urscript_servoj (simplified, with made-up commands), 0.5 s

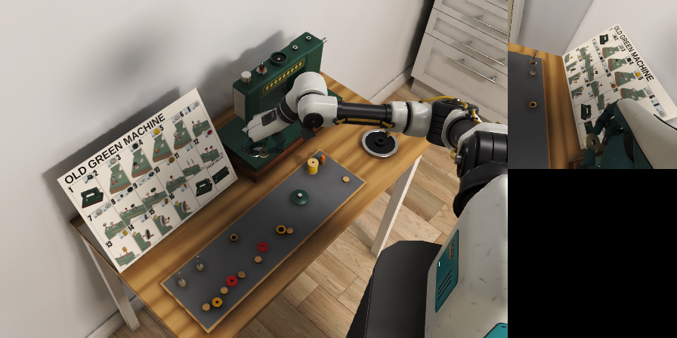R joints -4 54 107 59 -59 -7, 437 -417 197, 0 0 -100, 94 34 0, 11, tips 17 28 106, 18 65 107, 6 44 68, -10 41 61, -21 40 55. Torso joints 427. Base. Camera 261 391 1222, 15 -59 -80, -97 -24 0
servoj([-0.0660, 0.9507, 1.8639, 1.0246, -1.0285, -0.1206])
rq_move(225)
set_thumb([0.017, 0.028, 0.106])
set_index([0.018, 0.065, 0.107])
set_middle([0.006, 0.044, 0.068])
set_ring([-0.010, 0.041, 0.061])
set_little([-0.021, 0.040, 0.055])
set_torso([0.427])
set_base([0.000, 0.000, 0.0000])

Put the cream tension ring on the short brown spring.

servoj([-0.0475, 1.2313, 1.7353, 1.1307, -0.9329, 0.1518])
rq_move(229)
set_thumb([0.017, 0.029, 0.106])
set_index([0.018, 0.063, 0.107])
set_middle([0.006, 0.044, 0.069])
set_ring([-0.010, 0.041, 0.060])
set_base([0.000, 0.000, -0.0005])
